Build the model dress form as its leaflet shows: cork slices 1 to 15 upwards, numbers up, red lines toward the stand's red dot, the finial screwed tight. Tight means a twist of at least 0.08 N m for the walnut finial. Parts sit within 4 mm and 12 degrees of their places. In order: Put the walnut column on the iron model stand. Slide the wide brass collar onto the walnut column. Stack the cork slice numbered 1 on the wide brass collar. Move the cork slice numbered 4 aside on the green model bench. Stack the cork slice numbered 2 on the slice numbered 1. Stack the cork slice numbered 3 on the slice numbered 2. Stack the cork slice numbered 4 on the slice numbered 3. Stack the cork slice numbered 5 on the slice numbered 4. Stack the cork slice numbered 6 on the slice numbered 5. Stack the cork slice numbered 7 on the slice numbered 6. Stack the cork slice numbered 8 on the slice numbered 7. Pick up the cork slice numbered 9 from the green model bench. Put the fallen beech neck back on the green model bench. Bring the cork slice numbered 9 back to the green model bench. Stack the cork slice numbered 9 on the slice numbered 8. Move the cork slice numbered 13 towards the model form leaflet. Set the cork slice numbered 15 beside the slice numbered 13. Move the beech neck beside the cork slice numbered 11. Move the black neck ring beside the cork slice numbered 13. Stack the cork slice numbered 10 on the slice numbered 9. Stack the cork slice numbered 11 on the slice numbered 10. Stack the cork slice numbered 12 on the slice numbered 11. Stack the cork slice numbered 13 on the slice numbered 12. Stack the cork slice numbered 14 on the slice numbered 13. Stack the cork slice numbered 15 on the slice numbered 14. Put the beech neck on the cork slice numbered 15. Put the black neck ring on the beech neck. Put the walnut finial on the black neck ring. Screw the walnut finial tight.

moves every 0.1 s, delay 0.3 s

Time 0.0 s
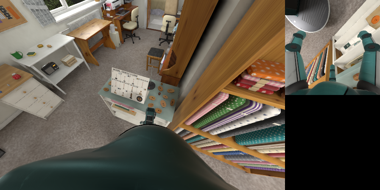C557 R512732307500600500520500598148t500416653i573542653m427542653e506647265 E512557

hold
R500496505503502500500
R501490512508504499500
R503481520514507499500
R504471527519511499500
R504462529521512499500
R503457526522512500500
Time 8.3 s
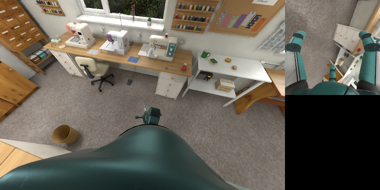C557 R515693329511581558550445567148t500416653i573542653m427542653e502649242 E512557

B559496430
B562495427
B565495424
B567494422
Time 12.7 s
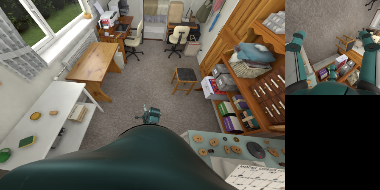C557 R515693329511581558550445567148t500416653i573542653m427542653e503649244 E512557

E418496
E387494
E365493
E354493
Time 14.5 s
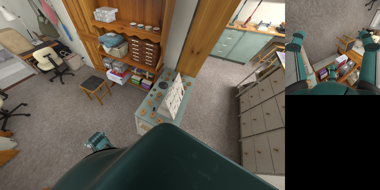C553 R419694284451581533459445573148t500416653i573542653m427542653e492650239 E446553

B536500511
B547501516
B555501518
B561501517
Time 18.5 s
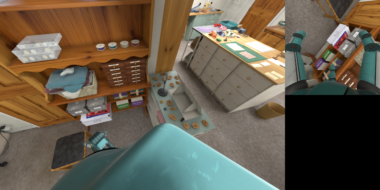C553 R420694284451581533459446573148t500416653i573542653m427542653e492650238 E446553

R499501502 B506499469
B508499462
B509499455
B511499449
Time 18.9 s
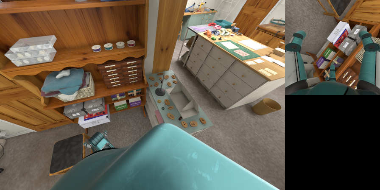C553 R419694285451581533459445573148t500416653i573542653m427542653e491650239 E445553

R501499500 B512498442
B513498437
R500500501 B514498433
B515498429
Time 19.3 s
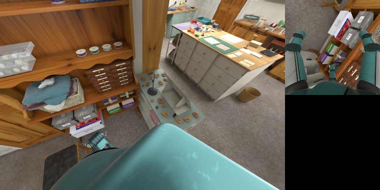C553 R419694285451581533459445573148t500416653i573542653m427542653e492650238 E446553

B516498425
B516498422
R501500501 B516498420
B517498418
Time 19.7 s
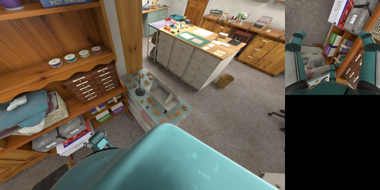C553 R419694285451581533459445573148t500416653i573542653m427542653e492650238 E446553

B517498417
B517498418
B516497419
B516497421
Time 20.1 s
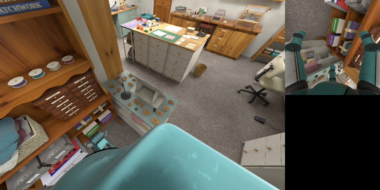C553 R419694285451581533459445573148t500416653i573542653m427542653e492650238 E446553

B515498425
B514498429
B513498433
B513498437
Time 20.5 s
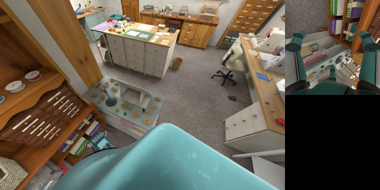C553 R420694285451581533459445573148t500416653i573542653m427542653e492650238 E446553

R500500499 B512498443
B510498450
B508498457
B507498464
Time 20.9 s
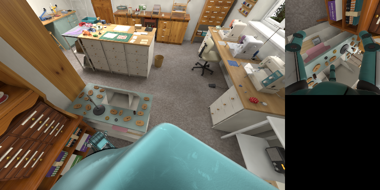C553 R419694285451581533459445573148t500416653i573542653m427542653e492650238 E446553

B505498471
B504498478
B502498485
R499500499
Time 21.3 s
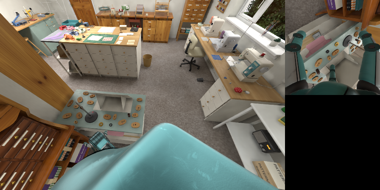C553 R419694285451581533459445573148t500416653i573542653m427542653e492650238 E446553

hold
hold
hold
hold
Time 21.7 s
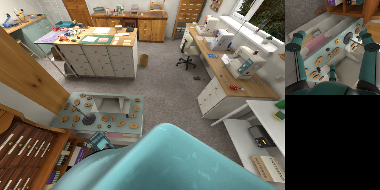C553 R419694284451581533459445573148t500416653i573542653m427542653e492650238 E446553

hold
hold
hold
R501501502501499500500 B500500500
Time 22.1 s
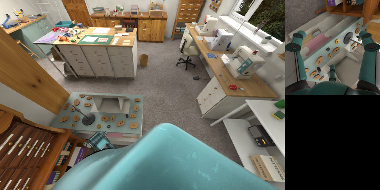C553 R419694284451581533459445573148t500416653i573542653m427542653e491650239 E446553

R503504511504495498500t500506500i495497500m505497500
R507509521507490496500t500512500i490494500m510494500
R514515534510484492500t500511500i490494500m510494500
R521518542512479488500t500508500i491495500m509495500
R526517544511477484500t500506500i491495500m509495500
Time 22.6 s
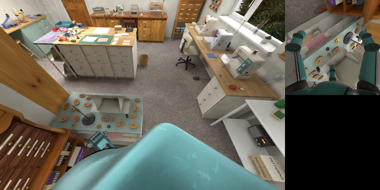C553 R420695286451580534456444570148t500418653i571541653m429541653e491650239 E446553

R528513543510477483500t500505500i491495500m509495500
R529506543510477482500t500506500i491495500m509495500
R529499544509478480500t500507500i491495500m509495500
R526491545508478479500t500508500i490494500m510494500
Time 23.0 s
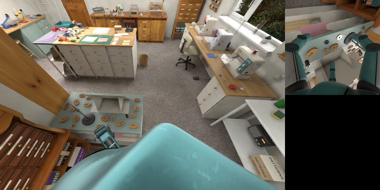C553 R428702302454583532431444545119t500431653i558534653m442534653e487650243 E446553

R524483546507479479500t500508500i490494500m510494500
R524476546506479479500t500508500i490494500m510494500
R524470544505479478500t500508500i490494500m510494500
R526466541503480477500t500508500i489494500m511494500
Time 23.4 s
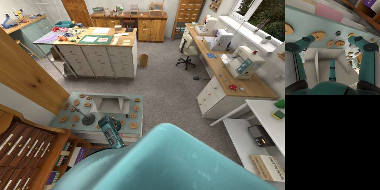C553 R440702321467590529408463511096t500439653i547527653m453527653e481649253 E446553

R526464536501483478500t500510500i489494500m511494500
R523469528500487482500t500512500i494496500m506496500
R517478518499492486500t500512500i495497500m505497500
R510488509500496492500t500513500i496498500m504498500
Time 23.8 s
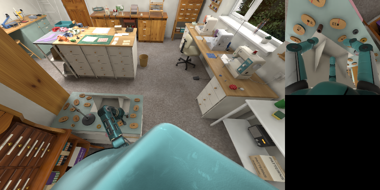C553 R453689342491596527403497476066t500451653i533519653m467519653e474644267 E446553

Rt500504499i493496498m507496498
R500499500t500513495i481489492m519489492
R499500500500500500500t500503499i498499499m502499499
Rt500510498i493496497m507496497
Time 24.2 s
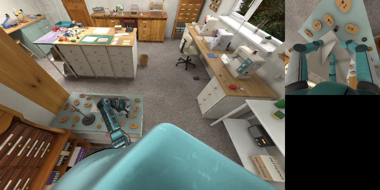C553 R460681348504597525407512466048t500465653i527515653m473515653e472642271 E446553

Rt500497503i510506504m490506504
R500503500t500497502e500504500
R500510500e500510500
R500517499e500517500
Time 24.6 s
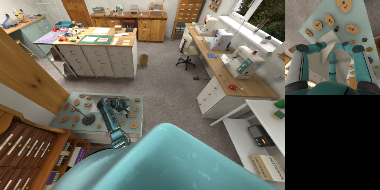C553 R460681348504597526407513466025t500475650i517510649m484510649e472642271 E446553

R500522500e500521500
R500526500e500522499
R500526500e500521499
R500522500e500520500
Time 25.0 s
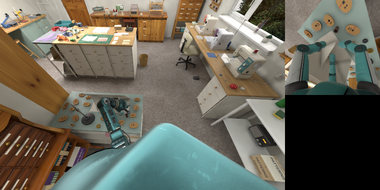C553 R460681348504597526407513466041t500471653i525514653m475514653e472642271 E446553

R500519500e500520500
R500519500e500520500
R500520500e500520500
R500520500e500520500
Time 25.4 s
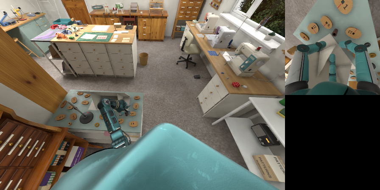C553 R460683348504597525407513466041t500471653i525515653m475515653e473642271 E446553

R500519500e500520500
R500519500e500520500
R500519500e500520500
R500520500e500520500
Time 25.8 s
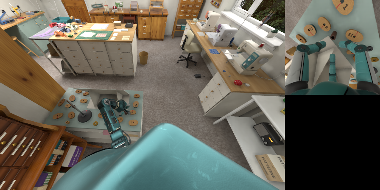C553 R460683348504597526407513466041t500471653i525515653m475515653e473642271 E446553

R500517500e499520501
R500512500e499519501
R500506500e499511501
hold
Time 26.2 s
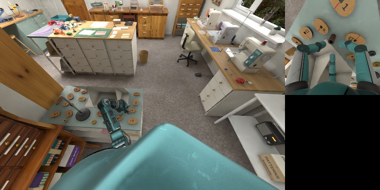C553 R460683348504597526407513466041t500471653i525515653m475515653e473642271 E446553

R500500500
hold
hold
hold
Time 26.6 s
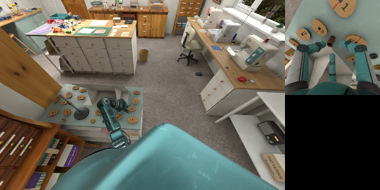C553 R460681348504597526407513466041t500471653i525515653m475515653e472642271 E446553

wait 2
R500509501
R499517503
R500520504
R500518504
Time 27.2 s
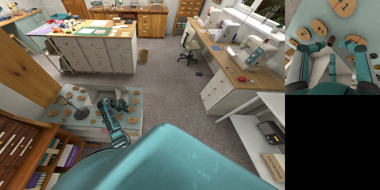C553 R460681348504597526407513466041t500471653i525515653m475515653e472642271 E446553

R500515503
R500511502
R500507501
R500504500
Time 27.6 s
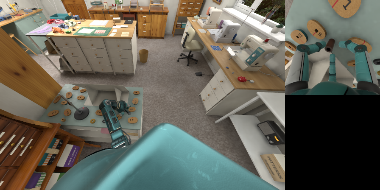C553 R460689350504597525407513466042t500471653i525515653m475515653e473642271 E446553

R500502500
hold
hold
Rt500503500i497498500m503498500
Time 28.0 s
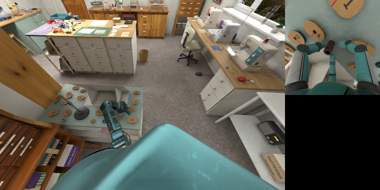C553 R460692350504597526407513466042t500471653i525515653m475515653e473642272 E446553

Rt500509500i492496500m508496500
Rt500502499i498499499m502499499
Rt500505498i493496497m507496497
Rt500501500i496498500m501500500
Rt500498501i498499501m499501501
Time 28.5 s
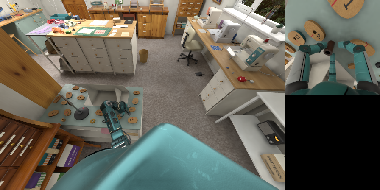C553 R460692350504597526407513466031t500476653i521512653m479512653e473642272 E446553

Ri498499501
Rt500502499i499499499m502499499
Rt500507498i495497497m507496497
Rt500502500i499499500m502499500
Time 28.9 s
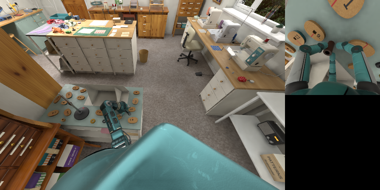C553 R460692350504597526407513466029t500475652i518510652m479512652e473642272 E446553

Ri501500501
Rt500503499i498499500m504498499
Rt500505498i495497498m506496497
R500496500t500506498i494497498m507496497
